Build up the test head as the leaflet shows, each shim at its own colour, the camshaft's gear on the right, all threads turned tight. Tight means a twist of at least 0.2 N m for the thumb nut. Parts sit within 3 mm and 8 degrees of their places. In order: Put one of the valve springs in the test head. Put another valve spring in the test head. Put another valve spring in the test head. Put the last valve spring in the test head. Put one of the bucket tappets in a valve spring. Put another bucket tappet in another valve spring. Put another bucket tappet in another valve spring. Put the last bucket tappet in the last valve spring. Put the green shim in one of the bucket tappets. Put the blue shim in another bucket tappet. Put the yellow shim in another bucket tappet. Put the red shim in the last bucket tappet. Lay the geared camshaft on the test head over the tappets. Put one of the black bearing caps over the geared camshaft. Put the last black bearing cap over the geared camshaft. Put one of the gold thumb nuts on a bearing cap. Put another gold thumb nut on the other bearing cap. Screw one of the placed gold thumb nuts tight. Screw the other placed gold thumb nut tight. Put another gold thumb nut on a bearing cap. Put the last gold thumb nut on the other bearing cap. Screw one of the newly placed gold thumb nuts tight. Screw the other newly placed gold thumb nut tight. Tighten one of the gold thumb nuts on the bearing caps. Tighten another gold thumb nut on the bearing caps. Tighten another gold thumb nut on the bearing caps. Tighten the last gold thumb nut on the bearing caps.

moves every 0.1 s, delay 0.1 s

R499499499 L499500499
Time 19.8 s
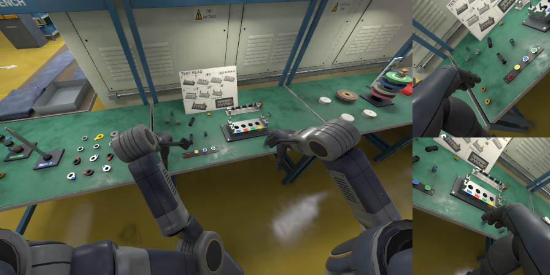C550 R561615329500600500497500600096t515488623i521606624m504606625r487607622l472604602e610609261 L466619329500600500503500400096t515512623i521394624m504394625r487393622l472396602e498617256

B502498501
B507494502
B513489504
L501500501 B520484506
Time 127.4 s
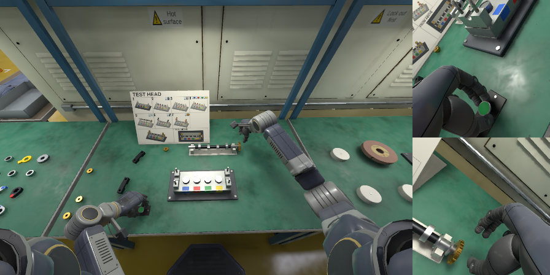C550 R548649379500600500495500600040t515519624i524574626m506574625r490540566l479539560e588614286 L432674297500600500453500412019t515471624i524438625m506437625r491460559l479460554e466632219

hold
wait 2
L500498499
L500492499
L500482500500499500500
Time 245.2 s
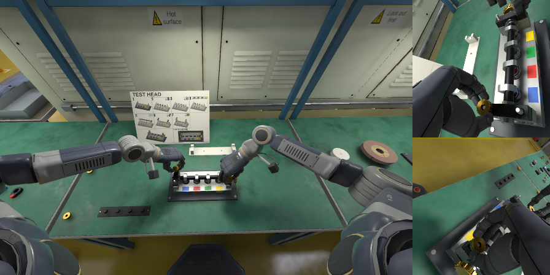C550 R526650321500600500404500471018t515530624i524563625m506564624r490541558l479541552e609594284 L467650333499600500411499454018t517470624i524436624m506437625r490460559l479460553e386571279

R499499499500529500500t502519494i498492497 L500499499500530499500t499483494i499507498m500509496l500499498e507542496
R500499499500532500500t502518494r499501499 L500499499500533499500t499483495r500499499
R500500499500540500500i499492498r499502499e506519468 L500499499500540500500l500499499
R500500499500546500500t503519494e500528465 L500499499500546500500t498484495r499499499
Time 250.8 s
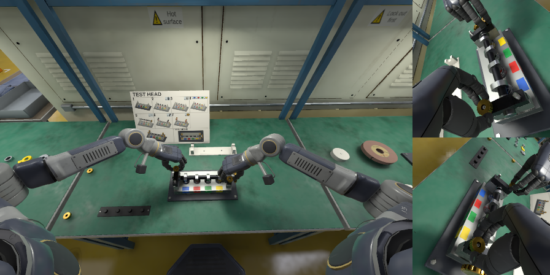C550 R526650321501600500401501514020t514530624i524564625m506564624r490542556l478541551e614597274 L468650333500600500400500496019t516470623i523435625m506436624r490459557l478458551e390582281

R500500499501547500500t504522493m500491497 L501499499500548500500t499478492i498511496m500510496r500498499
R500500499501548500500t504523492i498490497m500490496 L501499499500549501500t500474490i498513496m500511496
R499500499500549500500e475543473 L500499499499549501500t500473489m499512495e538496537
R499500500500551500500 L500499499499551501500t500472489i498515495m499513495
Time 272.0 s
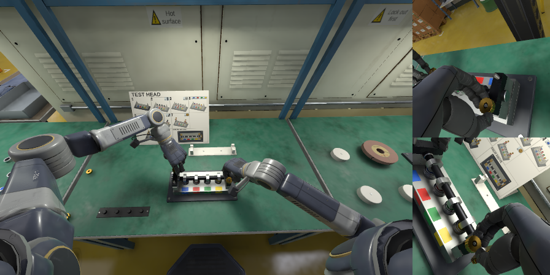C550 R527651321500600501461500592005t508539621i524563625m506555622r490543556l478542551e603617257 L468651333501600500446500584016t518469623i522435626m506442623r490457556l478458551e409579300

R493498494500550500500t508513496i498487496 L496499496500550501500t497475490m500504498e541489524
R494499495499537499500t506505498i499495498 L494499496500537501500t500488496i500510497m500501499e528491515
R493500494499516499500t503498500i500503500m500501499 L492499498500517501500t508505502i500499500m500496502
Rt502493502i500505500m499501499 Lt508509503i500497501m500495502
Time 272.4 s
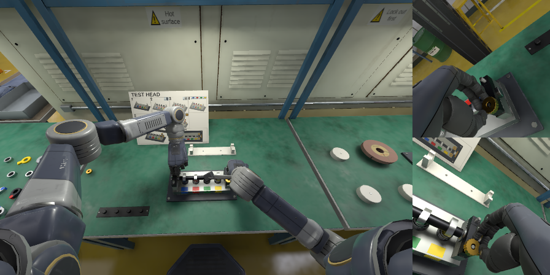C550 R526650321499600501512499599000t506545619i523561625m506556622r490543556l478542551e584629257 L468650332501600499494501600011t509465622i522435625m506444622r490457556l478458551e420576308

Rt503491502i500506500m499502499 Lt509508501i500496500m500494501
Rt504490503i500505500m500503500 L494501499t505504500i500496500m500495500
Rt507483504i500506500m501509501r500499502l500499502 Lt502504500i501496500m500492501r500502502l500501502
Rt510480506m501512503r500499504l500499503 Lt499504501i501498500m500491502r500501504l501502503
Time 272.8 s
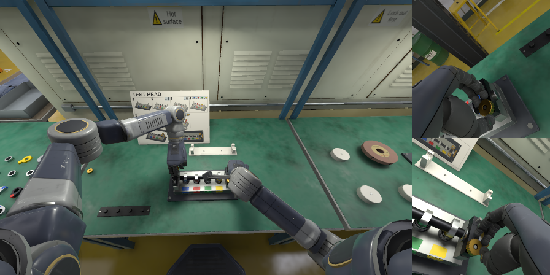C550 R526649321500600502512498599010t504539619i523568625m506561622r490542556l478542551e585629257 L468650333500600500495500600027t518474623i522430626m506436624r490457556l478458552e421576308

Rt512478506r500497505l501497504 Lt498502501m500492502r500503504l501502506
Rt515478505r500499506l501499505 Lm500497501r500501505l500501504e499506498
Rt515480504m500501501r500500504 Lr500500504e499517496
Rt503498501r500501503l500500503 Lt499500500i501500500r500500504l500500502e500524494
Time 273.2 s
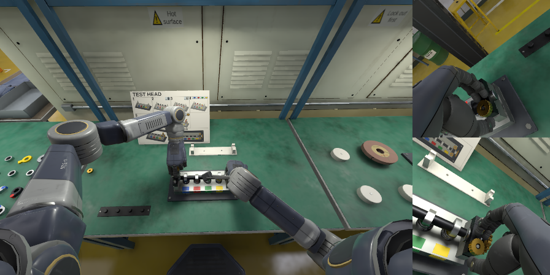C550 R526650321500600501512499599040t520515625i523570625m507570625r490541563l479540557e585629257 L468650333500600500495500600033t516477624i523429626m506429625r490459562l478460557e421579307

Rt496507499r500500502 Lr500500502e501522494
Rt494509499l500500502 Lr500500502e502521494
Rr500499501 Lr500500502l500500501e504522494
hold
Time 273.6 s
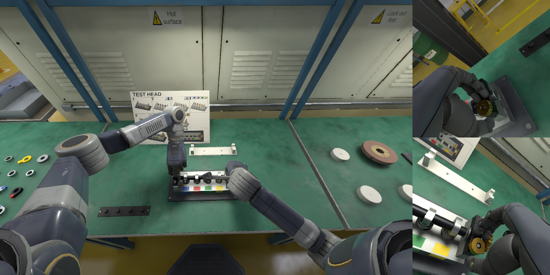C550 R526650321500600500512500599034t516522624i523570625m507570625r490541565l478539559e586629257 L468650333500600500494500600032t515477624i524429626m506429625r490459565l478460558e421586305

Rt500501500r500500501
hold
hold
R500491499 L500490499
R501484499t500496500i500504500m500504500 L499483499500499500500t500504500i500496500m500497500e496487503
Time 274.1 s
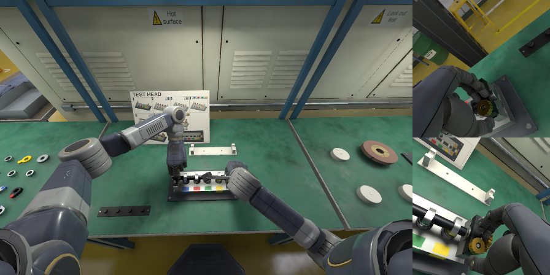C550 R526649321500600500512500599032t515523624i523570625m507570625r490540566l478540560e585629258 L468649333500600500494500600032t515477624i524429626m506429625r490460566l478460559e421589304

R505483498500497500500 L493484500500494500500e489481502
R511485498500494500500t500497500 L485491500500488500500m500497500e483487497
R523489499500490500500 L474496501500481500500e474496488
R535492499500485500500e541480478 L464500502500475500500e468502480
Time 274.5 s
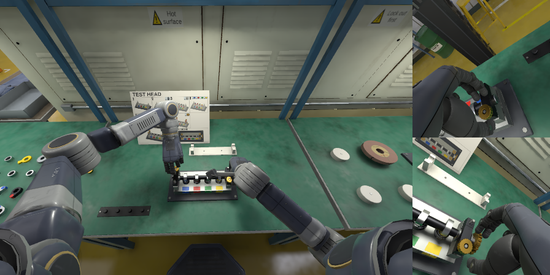C550 R531643321500600500503500600040t515519624i523574625m507574625r490540566l478540560e590627257 L461645333500600500477500597040t515480624i524425626m506426626r490460566l478460559e413584302

R543495498500482500500e549471467 L459503502500471500500e466505475
R547497496500481500500 L458504502500470500500e468507472
R549500496499480500500 L458505502500470500500e471507471
R548501497499480500500 L458506502500470500500e474507470
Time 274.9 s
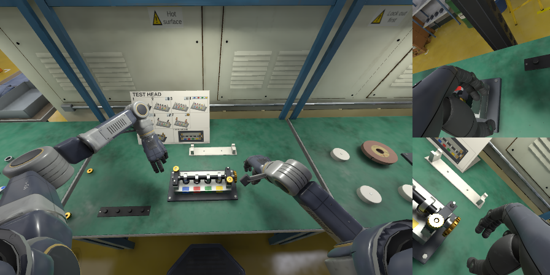C550 R551642320501600500474500597040t515519624i523574625m507574625r490540566l478540560e610613241 L443647335500600500437500578040t515480624i524425626m506426626r490460566l478460559e399586290

R547501499500481501500 L457506503501470500500e477507470
R543501498500482501500e518468475 L457507503501470500500e480506470
R534500498500486500500e511478485 L458507502500469500500e483506472
R523500499500490500500e507486493 L458507502500469500500
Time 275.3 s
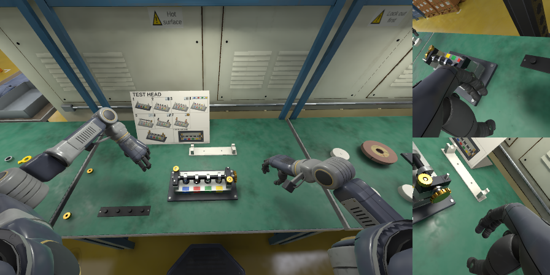C550 R568642320501600500453501588040t515519624i523574625m507574625r490540566l478540560e618600231 L427649336500600500412500547040t515480624i524425626m506426626r490460566l478460559e391589280

R512500499 L457508503500470501500
R503500499500498500500 L458508503500470501500
L458508503501470500500
L458508502501470500500
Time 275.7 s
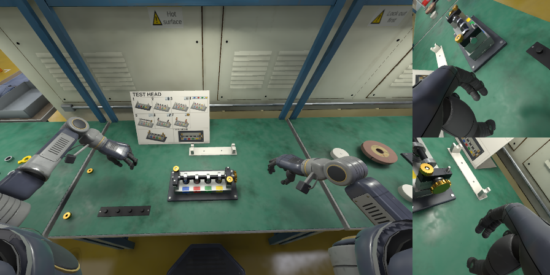C550 R572642320501600500447500585040t515519624i523574625m507574625r490540566l478540560e620597229 L409653337500600500400500503040t515480624i524425626m506426626r490460566l478460559e386592268

L458508502500470500500
L458508503500469501500
L459509503500469501500
L459509503501470500500e498504485
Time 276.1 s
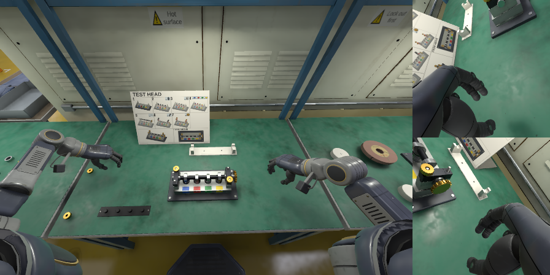C550 R572642320501600500447501585040t515519624i523574625m507574625r490540566l478540560e620597229 L388657339500600500412500452040t515480624i524425626m506426626r490460566l478460559e384596258

R500500499 L459509503501470500500e498502488
L459510502500470501500
L459511502500470501500
L459511503501470501500
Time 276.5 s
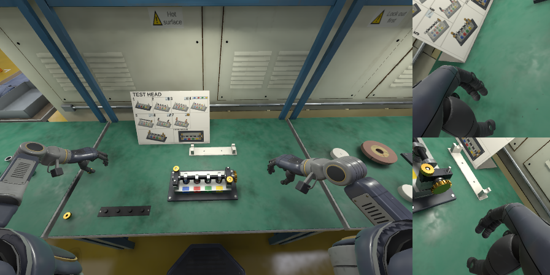C550 R572642320501600500447501585040t515519624i523574625m507574625r490540566l478540560e620597229 L370662340500600500442500418040t515480624i524425626m506426626r490460566l478460559e384597253

L461511503501471500500
L464511502500472500500e500501499
L473511501500478501500e499500501
L482509501500485501500
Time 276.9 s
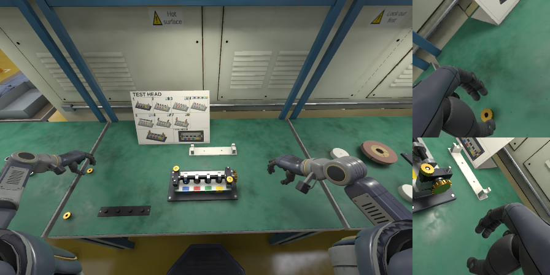C550 R572642320501600500447501585040t515519624i523574625m507574625r490540566l478540560e620597229 L354667341500600500479500402040t515480624i524425626m506426626r490460566l478460559e385598253

L492505500500492501500
hold
hold
hold
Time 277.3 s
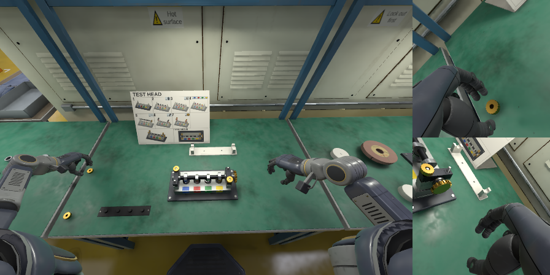C550 R572642320501600500447501585040t515519624i523574625m507574625r490540566l478540560e620597229 L352669342500600500486500401040t515480624i524425626m506426626r490460566l478460559e385599253

hold
L501500500
hold
L501499500
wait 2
L501504501
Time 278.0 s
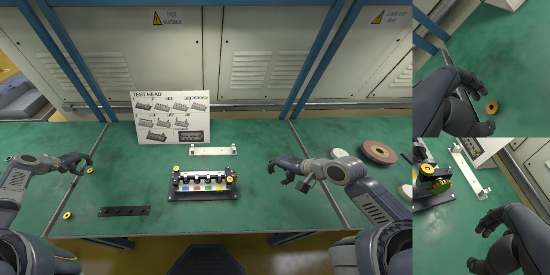C550 R572642320501600500447501585040t515519624i523574625m507574625r490540566l478540560e620597229 L352669342500600500486500401040t515480624i524425626m506426626r490460566l478460559e385599253

L502510503
L502513503
L501512501
L500510500
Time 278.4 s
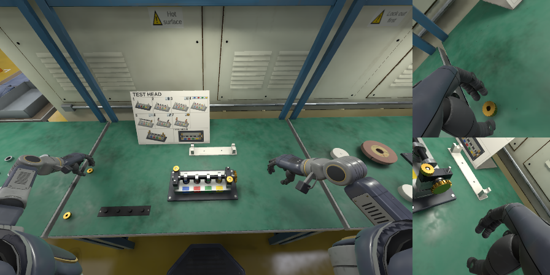C550 R572642320501600500447501585040t515519624i523574625m507574625r490540566l478540560e620597229 L352673343500600500486500401040t515480624i524425626m506426626r490460566l478460559e386600256

L500507499t500495500i500505500m500505500
L501504499t500491500i500509500m500509500
Lt500494499i499504499m500503499r500500499l501500500
Lt500498500i500504500m500503500r499500500l501501501
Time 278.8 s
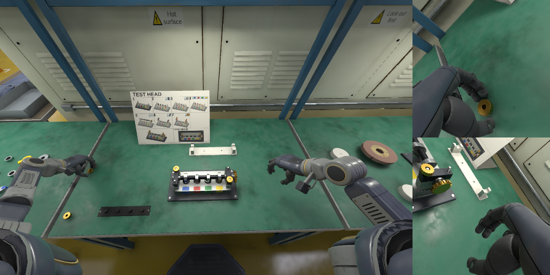C550 R572642320501600500447501585040t515519624i523574625m507574625r490540566l478540560e620597229 L352676343500600500486500401028t515474624i524432626m506432626r490460566l478460559e388601258

Lt500497500i500505500m500505500r499500500
Li500505500m500505500r500500501
Lt500496500m500504500
Lt500495499i499503499m500502499r500500499l500500499
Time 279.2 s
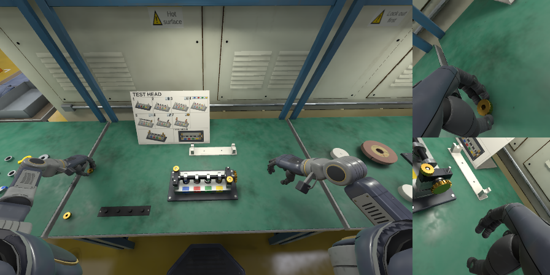C550 R572642320501600500447501585040t515519624i523574625m507574625r490540566l478540560e620597229 L352676343500600500486500401022t515472624i524435626m506436625r490460567l479461560e388601258

Lt501489497i499506498m500504498r500500497l500500498
L500498499t502484495i499509498m500507497l501500497
L501496499r500500497
L503489499t501484495i499510497m500508497r500500497l501499497
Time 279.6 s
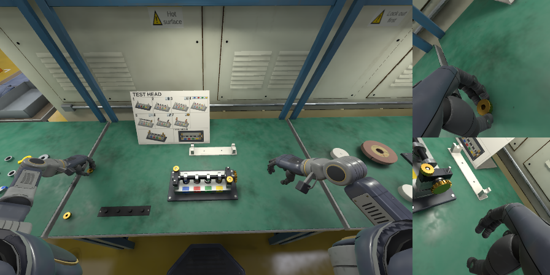C550 R572642320501600500447501585040t515519624i523574625m507574625r490540566l478540560e620597229 L352676343500600500486500401019t515470624i524436625m506436625r490460564l479461558e388601258

L507482499r500500497
L518479498r500500497l500500498
L532478497r500500497l500500498e493496474
L544479497500501499500e494495473
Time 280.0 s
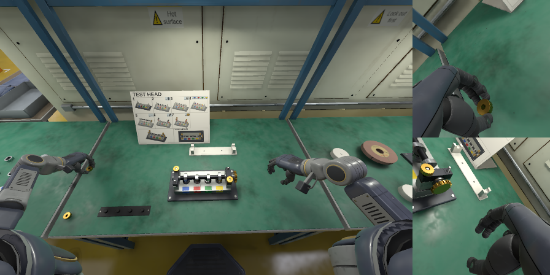C550 R572642320501600500447501585040t515519624i523574625m507574625r490540566l478540560e620597229 L356670343499600500486500401018t515470624i524437625m506437625r490460561l479461555e386601252

L550480496r500499497l500499498e495496476
L553481496500501500500e496496481
L553481497e497495486
L553483497501501499500t502485496r500499499l500499499e498496491
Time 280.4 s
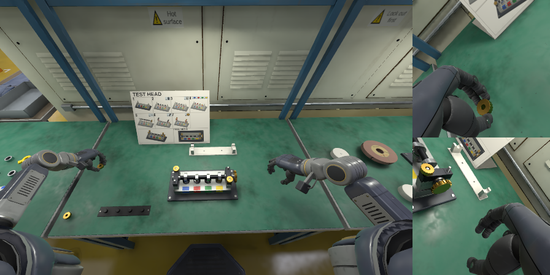C550 R572642321501600500447501585040t515519624i523574625m507574625r490540566l478540560e620597229 L379661342499600500485500401018t515470624i524437625m506437625r490459557l479460552e383598240

L554484496500501499500
L554485496
L554485497500501500500t502485496i498508498m500506498r499499499l500499499
L554486497t502486496
